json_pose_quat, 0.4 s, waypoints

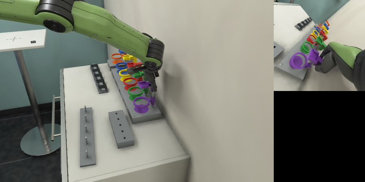R 323 -713 135, 14 -24 -96, 90 43 2, 12, tips 14 28 124, 15 65 126, 7 45 63, -11 43 56. Base. Camera -431 -826 602, 82 19 -54, 23 -97 0
{"arm": {"position": [0.323, -0.713, 0.135], "rotation": [0.124, 0.530, 0.837, -0.064], "gripper": 0.012, "thumb": [0.014, 0.028, 0.124], "index": [0.015, 0.065, 0.126], "middle": [0.007, 0.045, 0.063], "ring": [-0.011, 0.043, 0.056]}, "base": [0.000, 0.000, 0.000]}

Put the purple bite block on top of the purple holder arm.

{"arm": {"position": [0.323, -0.713, 0.138], "rotation": [0.121, 0.528, 0.838, -0.062], "gripper": 0.020, "thumb": [0.015, 0.021, 0.124], "index": [0.015, 0.072, 0.126], "middle": [0.007, 0.044, 0.071], "ring": [-0.010, 0.041, 0.065]}}
